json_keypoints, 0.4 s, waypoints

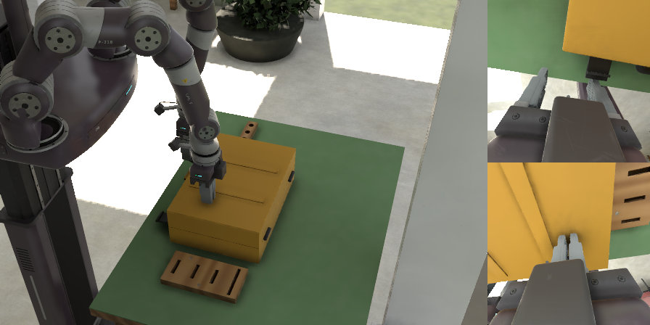R 373 -16 124, 0 0 -100, -5 -100 0, 8. L 232 247 46, 0 0 -100, -5 -100 0, 69. Base. Camera 773 -1083 1177, -21 74 -64, 96 27 0
{"right": {"points": [372.9, -15.6, 244.0, 373.6, -1.7, 124.0, 372.3, -29.4, 123.9]}, "left": {"points": [232.7, 246.9, 165.9, 230.0, 202.7, 45.9, 234.3, 291.3, 46.0]}, "base": [0.0, 0.0, 0.000]}

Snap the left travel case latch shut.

{"right": {"points": [373.0, -16.4, 234.7, 373.6, -1.6, 114.7, 372.3, -30.4, 114.6]}, "left": {"points": [258.2, 246.4, 187.7, 257.0, 201.9, 67.7, 260.9, 290.7, 67.6]}, "base": [0.0, 0.3, 0.000]}
